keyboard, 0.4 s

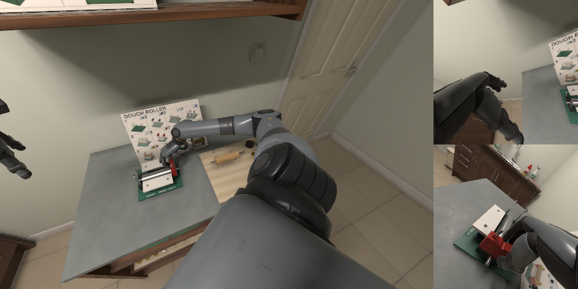R -233 624 448, -2 100 -3, -93 -3 -38, 30, tips 16 24 123, 26 70 124, 6 71 125, -13 40 64. L -476 281 210, 0 100 0, 80 0 -61, 96, tips 17 13 122, 29 -106 123, 6 -107 125, -18 -107 121. Base. Head -53 47. Camera 711, 0 73 68, 100 0 0

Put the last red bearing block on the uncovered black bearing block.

R> r4 thumb 0 -2 0 index 0 2 0 middle 0 2 0 ring 0 0 1
